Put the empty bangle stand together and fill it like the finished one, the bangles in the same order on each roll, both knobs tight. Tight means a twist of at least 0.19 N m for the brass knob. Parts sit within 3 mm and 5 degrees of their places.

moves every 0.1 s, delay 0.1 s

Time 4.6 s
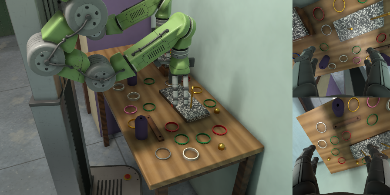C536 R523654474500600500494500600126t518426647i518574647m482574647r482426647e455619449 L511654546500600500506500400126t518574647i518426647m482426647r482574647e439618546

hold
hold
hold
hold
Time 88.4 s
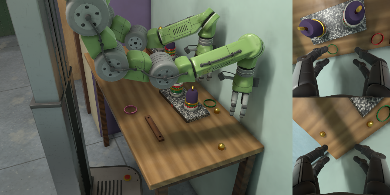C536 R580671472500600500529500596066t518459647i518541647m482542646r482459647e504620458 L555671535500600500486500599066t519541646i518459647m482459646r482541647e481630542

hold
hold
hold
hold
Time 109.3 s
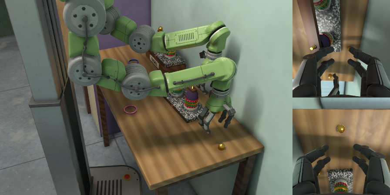C536 R561690463500600500408500460061t518461646i518539646m482539646r482461646e484629452 L562677508498600501594501535037t519527646i518473647m482474647r482526647e489627532

R506518481499501499500 L522543488499518498500
R502511492 L515537492499515498500
R500503498 L509528496499511499500
R499499501500500500500 L504516500499506499500
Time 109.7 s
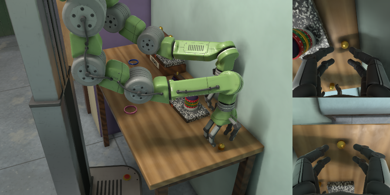C536 R564697455500600500408500461061t518461646i518539646m482539646r482461646e487631450 L571694503499600501600501510037t519527646i518473647m482474647r482526647e498626528

hold
hold
hold
R499499500
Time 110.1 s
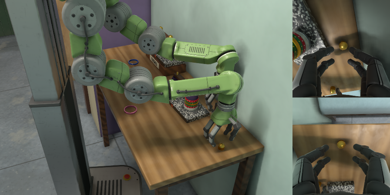C536 R564697455500600500408500461061t518461646i518539646m482539646r482461646e487631450 L572697503499600500600501506037t519527646i518473647m482474647r482526647e499626527

hold
R499498501 Le501488500
Re502500500 L498499502e501489501
R498498501e502501500 Le501492501
R498499501
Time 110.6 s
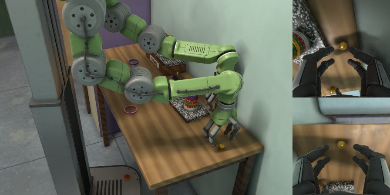C536 R564697455500600500408500461061t518461646i518539646m482539646r482461646e487631450 L572697503500600500600500506037t519527646i518473647m482474647r482526647e499624527

hold
hold
L500500501
Re502496500 L501502501e503500500
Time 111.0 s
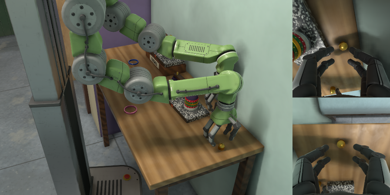C536 R564697455500600500408500461061t518461646i518539646m482539646r482461646e487631450 L572697503500600500600500506037t519527646i518473647m482474647r482526647e499623527

L502503501e505498500
L502503501
L502505502
L502506502
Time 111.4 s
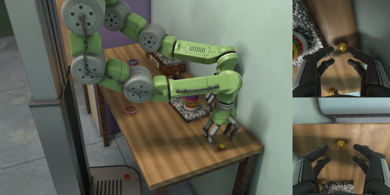C536 R564696455500600500408500461061t518461646i518539646m482539646r482461646e487630450 L572698503500600500600500507036t519526646i518473647m482474647r482526647e500623527

L502505502
L501505502
L500499501500500500500t499503500
L500497502
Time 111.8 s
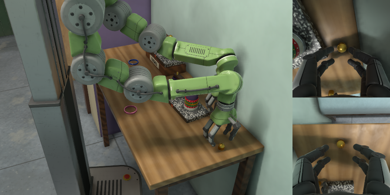C536 R564697455500600500408500461061t518461646i518539646m482539646r482461646e487630450 L573700503501600501600499507035t519525646i518473647m482474647r482526647e500624527

L501497502499500501500
Lt500503501
hold
hold
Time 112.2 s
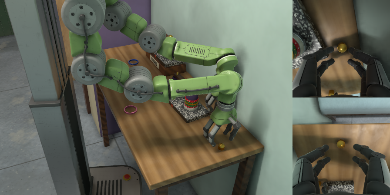C536 R564696455500600500408500461061t518461646i518539646m482539646r482461646e487630450 L572700503501600501600499506036t518526647i518473647m482474647r482526647e500624527

L500501501t501500500i500501500m500501500r500499500
L499504501t501495499i500506499m500506499r500494499
L498506501t500498499i500502500m500502500r500498500
L498505501
L498503500t500501500
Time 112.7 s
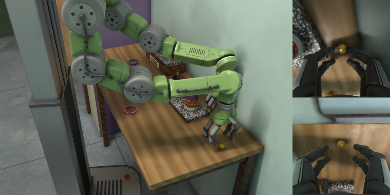C536 R564697455500600500408500461061t518461646i518539646m482539646r482461646e487630450 L573702503501600500600499507031t519523646i518477646m482477646r482523646e500624527

Lm500499500r500501500
hold
hold
hold
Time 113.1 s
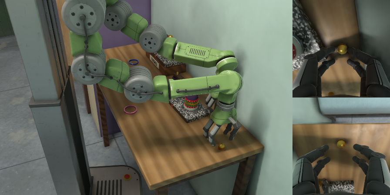C536 R564697455500600500408500461061t518461646i518539646m482539646r482461646e487630450 L572702503500600500600500507032t519524646i518476646m482476647r482524647e500624527

Li500499500
L498500500
Li500498500
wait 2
R499508500t500505500i500494500m500494500r500505500 L498499501t500495500i500504501m500506500r500494500
R499516501t500511500i500489500m500489500r500511500 L499499502t500489500i500510501m500511500r500489500
R499514501t500512500i500488500m500488500r500512500 Lt500491500i500508500m500509500r500491500
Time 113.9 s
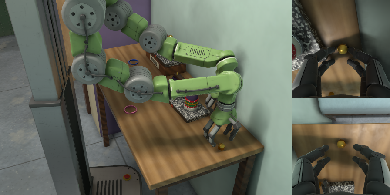C536 R564698455500600500408500461060t518462646i518538646m482538646r482462646e487631450 L572702503500600500600500506030t519523646i518478646m482477647r482523647e500624527

R499509501t500512500i500488500m500488500r500511500 Lt500496499i500507498m500507498r500493498
R498504500t500511500i500488500m500488500r500511500 Lt500492496i500515493m500512494r500488494
Rt500511500i500488500m500489500r500511500 Lt500486493i500523489m500518491r500482491
R499499500t500510500i500488500m500489500r500511500 Lt500485493
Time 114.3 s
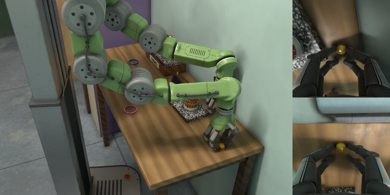C536 R564703455500600500408500461030t518478646i518524647m482524646r482476646e487632450 L572703503500600500600500507020t519518647i518482647m482488645r482512645e500624527

Rt500505500i500495500m500495500r500506500 L499499500t500483493i500523490m500511495r500489495
Rt500499499i500500499m500495500r500504500
R499500501t500505498i500493497m500497499r500502499
Rt500511496i500484494m500489495r500510496
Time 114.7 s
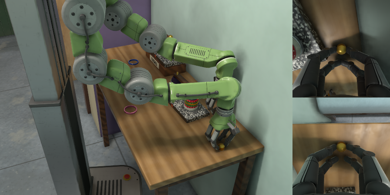C536 R564703455500600500408500461021t518482647i518519648m482514646r482485646e487632450 L572703503500600500600500507018t519517646i518483646m482494642r482506642e500624527

Rt500517494i500476491m500482492r500518492
Rt500518493i500474489m500482491r500519491 L499498501
Rr500513494
Rm500488494
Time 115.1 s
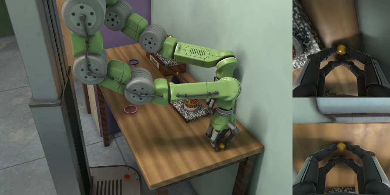C536 R564703456500600500408500461018t518484647i518518647m482505643r482494643e487632450 L572703503500600500600500507018t519517646i518483646m482494642r482506642e500624527

hold
hold
L497486500
L495473500500497500500
L495471501500488500500
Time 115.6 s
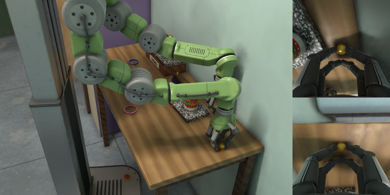C536 R564703456500600500408500461018t518484647i518518647m482505642r482494643e487632450 L572699503500600500600500507018t519517646i518483646m482494642r482506642e499624527

L496474502500478500500
L496476506500474501500
L494478510500474501500
L491479512500473500500
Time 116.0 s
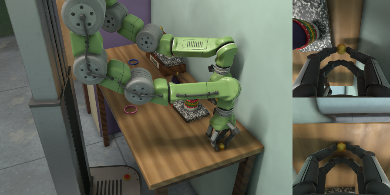C536 R564703456500600500408500461018t518484647i518518647m482505642r482494643e487632450 L570688505500600500592500539018t519517646i518483646m482494642r482506642e497624529

L487481513500473500500
L485483514500474501500
L485484514500474501500
L485485515501474501500
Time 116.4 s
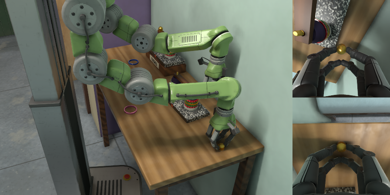C536 R564703456500600500408500461018t518484647i518518647m482505642r482494643e487632450 L565680511500600499569500572018t519517646i518483646m482494642r482506642e491626532

L484486515501473501500
L484487515500473500500
L483488516500474500500
L483488516500474501500
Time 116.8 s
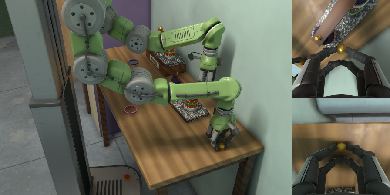C536 R564703456500600500408500461018t518484647i518518647m482505642r482494643e487632450 L558674517501600500535500594018t519517646i518483646m482494642r482506642e485628535

L483489516500474501500
L483489516500474501500
Re501501500 L483490516501473501500e487497507
Re501502500 L482491517501473501500e485494507
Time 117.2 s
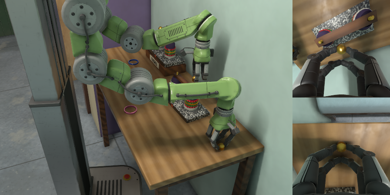C536 R564703456500600500408500461018t518484647i518518647m482505642r482494643e487632450 L551669524501600499495501600018t519517646i518483646m482494642r482506642e479630538

L481493517500474501500
L482495517500474500500
L482495517500474500500
L482494518500474501500
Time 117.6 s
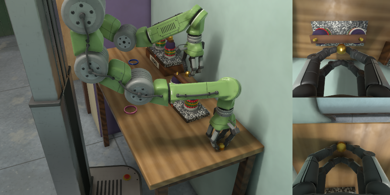C536 R564703456500600500408500461018t518484647i518518647m482505642r482494643e487633450 L543666531501600500455501589018t519517646i518483646m482494642r482506642e472629541

L481495517501474501500
L481495517501474501500
L482497517500474500500
L484502515500475500500
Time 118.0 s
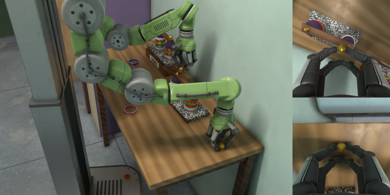C536 R564703456500600500408500461018t518484647i518518647m482505642r482494643e487633450 L535664539500600500424500565018t519517646i518483646m482494642r482506642e464630544

L487506511500478501500t500483493i500522491
L493505506500487501500
hold
L499500500
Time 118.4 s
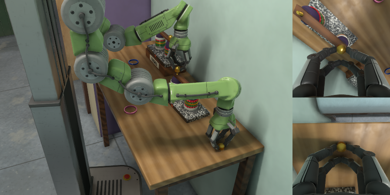C536 R564703456500600500408500461018t518484647i518518647m482505642r482494643e487633450 L531666543500600500409500542018t519517646i518483646m482494642r482506642e459631545

hold
hold
L499500500
L498501500
L498503500e499500500
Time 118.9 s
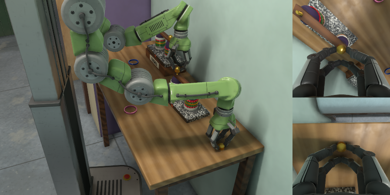C536 R564703456500600500408500461018t518484647i518518647m482505642r482494643e487633450 L531666542500600500410500543018t519517646i518483646m482494642r482506642e459631545

L499504500e499500500
L499504500e500501500
L499504500e500501500
L499504500e500501500
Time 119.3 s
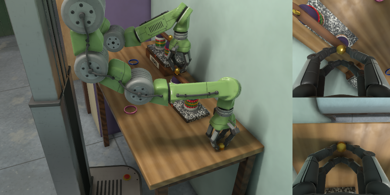C536 R564703456500600500408500461018t518484647i518518647m482505642r482494643e487633450 L531668543500600500410500543018t519517646i518482646m482494642r482506642e458632545

L499504500e500501500
Le500500500
hold
hold
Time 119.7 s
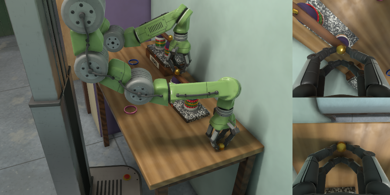C536 R564703456500600500408500461018t518484647i518518647m482505642r482494643e487633450 L531669543500600500410500543018t519516646i518482646m482494642r482506642e458632545

L499499500
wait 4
L501499497500523500500
L504499494500546500500
L504500493500554500500
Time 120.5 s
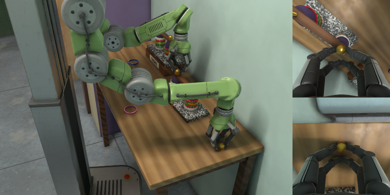C536 R564703456500600500408500461018t518484647i518518647m482505642r482494643e487633450 L531669542500600500416500555018t519516646i518482647m482494642r482506642e458631545

L503500491500555499500
L501500490500556499500
L499500490500556500500
L497500490500555500500
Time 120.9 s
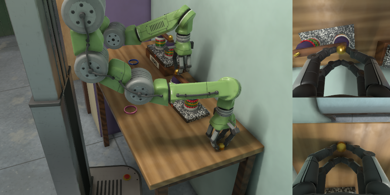C536 R564703456500600500408500461018t518484647i518518647m482505642r482494643e487633450 L533669539500600500484500599018t519516646i518482646m482494642r482506642e459628544

L495500491500555500500
L494500492500556500500
Re501501500 L492500493500556500500e493486500
L491500494500556500500e493491500
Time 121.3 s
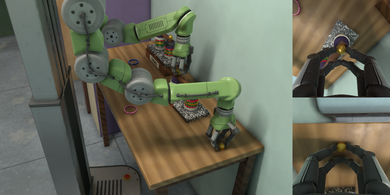C536 R564703456500600500408500461018t518484647i518518647m482505642r482494643e487633450 L533669536500600500562500578018t519517646i518482646m482494642r482506642e458624544

L490500496499555500500e494500500
L490500498499555500500e493501501
L490500499500555500500e492500501
L490500501500555500500e492502501
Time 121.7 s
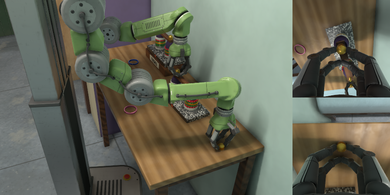C536 R564703456500600500408500461018t518484647i518518647m482505642r482494643e487633450 L529669534500600500600500506018t519517646i518483646m482494642r482506642e454622544

L490500503500554500500e493503501
L491500505500555500500e493501501
L493500506500555500500e494500501
L494500507500555500500e496501501
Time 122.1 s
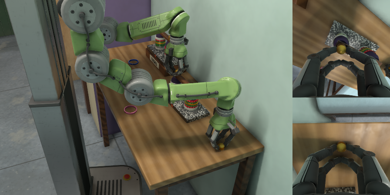C536 R564703456500600500408500461018t518484647i518518647m482505642r482494643e487633450 L526669535500600500571500430018t519517646i518483646m482494642r482506642e451622545

L496500508500555500500e498502501
L498500508500555500500e499499501
Re501499500 L499500508500551500500e500496500
L500500505500532500500e501498500
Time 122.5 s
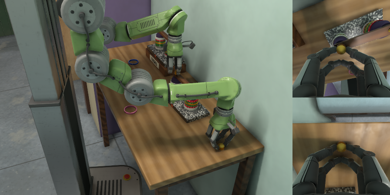C536 R564703456500600500408500461018t518484647i518518647m482505642r482494643e487633450 L524670538500600500496500400018t519516646i518482647m482494642r482506642e449622545

L499500501500512500500
hold
hold
L499500499500499500500t500488495i500518493m500508496r500492496
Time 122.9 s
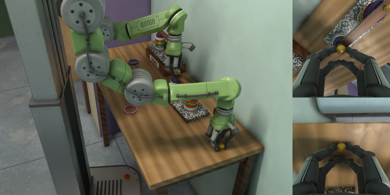C536 R564703456500600500408500461018t518484647i518518647m482505642r482494643e487633450 L524670540500600500468500405018t519516646i518482647m482494642r482506642e449622545

L499500499500497500500t500496499i500506498m500503499r500497499
L499500498500491500500t500501500i500499500m500499500r500501500
L498500497500482500500t500501500i500499500m500499500r500501500
L499500495500465500500t500502500i500499500m500498500r500502500
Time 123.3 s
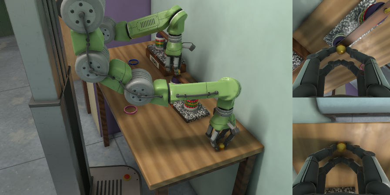C536 R564703456500600500408500461018t518484647i518518647m482505642r482494643e487633450 L524670539500600500474500403020t519517646i518481647m482493642r482507642e449622545

L500499493500450500500t500502500i500499500m500498500r500502500
L501499492500444500500t500505500i500496500m500492501r500508501
L503499492500443500500t500506500i500496500m500489503r500511503
L504499493500443500500t500504500i500497500m500488503r500512503
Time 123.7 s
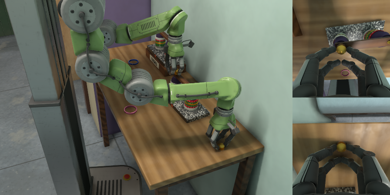C536 R564703456500600500408500461018t518484647i518518647m482505642r482494643e487633450 L525670537500600500540500408026t519521646i518478647m482490643r482510642e450626545

L505499494500443500500t500501500i500499500m500491503r500509503
Re501501500 L507499496500443500500m500494502r500506502e510502498
Rt500518492i500475490 L508499498500443500500e511499498
Re501496500 L508499500500442500500e510499499
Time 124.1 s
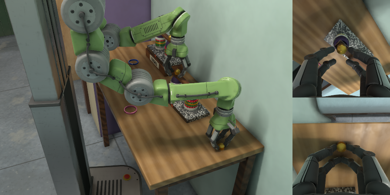C536 R564703456500600500408500461018t518484647i518518647m482505642r482494643e487633450 L527670534500600500596500471033t519524647i518476647m482478646r482522646e454629544

L507500501500443500500m500499500r500501500e510500499
L507500503500443500500e509501500
L506500505500443500500e508502500
L505499507500443500500e506501501
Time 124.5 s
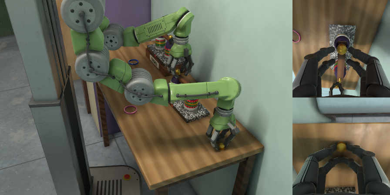C536 R564703456500600500408500461018t518484647i518518647m482505642r482494643e487633450 L531670534500600500583500555033t519524647i518476647m482477647r482523647e458629544

L503499508500443500500e505500501
L501499508500442500500e503500501
L500499508500443500500e501500501
L498500509500443500500e500500501
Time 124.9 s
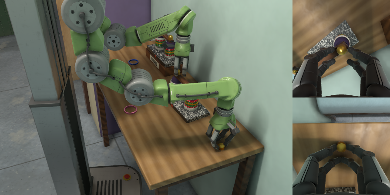C536 R564703456500600500408500461018t518484647i518518647m482505642r482494643e487633450 L533669538500600500511500599033t519524647i518476647m482476647r482524647e460629544

L496500508500443500500e497500502
L494499507501443500500e496499501
L493499506501443500500e495500501
L492500505500443500500e494501501
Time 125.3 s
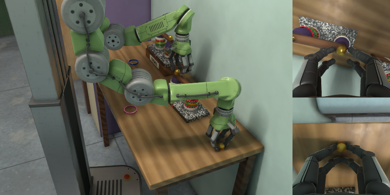C536 R564703456500600500408500461018t518484647i518518647m482505642r482494643e487633450 L532669541500600500431500573033t519524647i518476647m482476647r482524647e458629545

L491500503500442500500e493501501
Re501501500 L491499501500442500500e492499501
L490500500500443500500e492502500
Re501498500 L490500498500443500500
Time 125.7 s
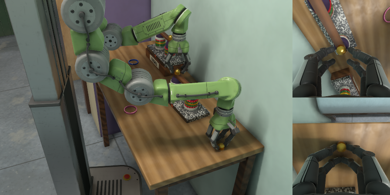C536 R564703456500600500408500461018t518484647i518518647m482505642r482494643e487633450 L529670543500600500400500493033t519524647i518476647m482476647r482524647e455629545

L492499496500447500500
L495499497500467500500
L498500499500488500500
hold
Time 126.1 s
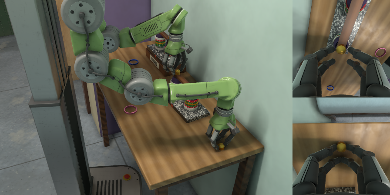C536 R564703456500600500408500461018t518484647i518518647m482505642r482494643e487633450 L525670542500600500429500430033t519524647i518476647m482476647r482524647e453632545

hold
hold
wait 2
L499500499
hold
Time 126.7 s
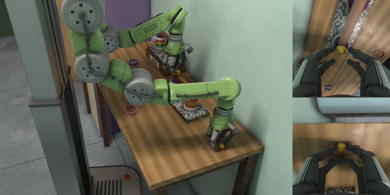C536 R564703456500600500408500461018t518484647i518518647m482505642r482494643e487633450 L526670541500600500430500429033t519524647i518476647m482476647r482524647e453633545

L499500500
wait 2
L499499501500501500500t500495500i500506499m500505500r500495500
L499499502500502500500t500489500m500510500r500490500
Lt500493500i500506500m500505500r500495500
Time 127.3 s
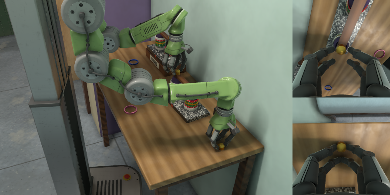C536 R564703456500600500408500461018t518484647i518518647m482505642r482494643e487633450 L526670541500600500430500429030t519523647i518477647m482477647r482523647e453633545

L499499500500502500500t499500500i500505500m500505500r500495500
L499499500500503500500t500493497i500509497m500508497r500492497
L500500501500504500500t500480491i500526488m500525488r500475488
L500500501500508500500t500476489i500532483m500529484r500471484
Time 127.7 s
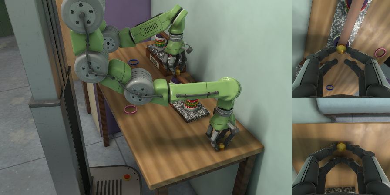C536 R564703456500600500408500461018t518484647i518518647m482505642r482494643e487633450 L526670542500600500427500431022t518518647i518480647m482485646r482515646e453632545

L501499501500516500500t500480491i500526487m500517491r500483491
L504499502500533500500t500479490i500528486m500517491r500483491
L506499503500549499500t500485494i500521491m500509496r500491496
L508499502500556499500t500486495i500519492m500508497r500492497
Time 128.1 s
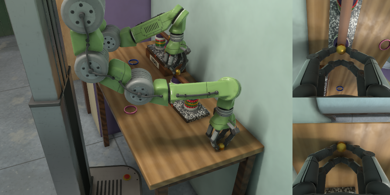C536 R564703456500600500408500461018t518484647i518518647m482505642r482494643e487633450 L527670543499600500411499455018t518516646i518482646m482495642r482505642e454631545

L508499500500557500500t500484493i500523490m500511495r500489495
Re501501500 L507499497500558500500t500481492i500526488m500514492r500486492e505487499
Re501502500 L507499495500558499500t500480490i500529486m500517490r500483490e504487499
L505499494500557499500t500478489i500531484m500519489r500481489
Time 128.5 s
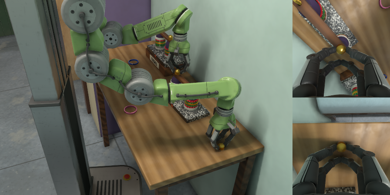C536 R564703456500600500408500461018t518484647i518518647m482505642r482494643e487633450 L531670543499600500408499539018t519516646i518482646m482494642r482506642e456626545

L504499492500557500500t500476488i500533482m500521487r500479487
L502499491500558500500
L500499490499558500500
L498499490499557500500
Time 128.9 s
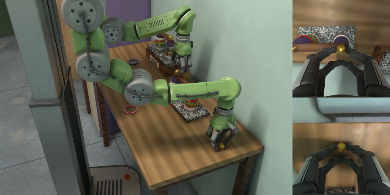C536 R564703456500600500408500461018t518484647i518518647m482505642r482494643e487633450 L533670540500600501471499596018t519516646i518482646m482495642r482505642e458622545

L496499491500558500500e499500499
L493499492500558500500e498503499
L492499493500557500500e496501499
L491499494500557500500e495501500
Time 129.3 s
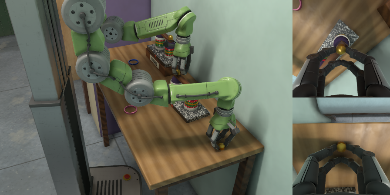C536 R564703456500600500408500461018t518484647i518518647m482505642r482494643e487634450 L533670536500600500556500583018t519516646i518482646m482495642r482505642e457621544

L489499496500557500500e494502500
L489499498500557500500e494502501
L489499500500557500500e493501501
L489499502500557500500e493501501
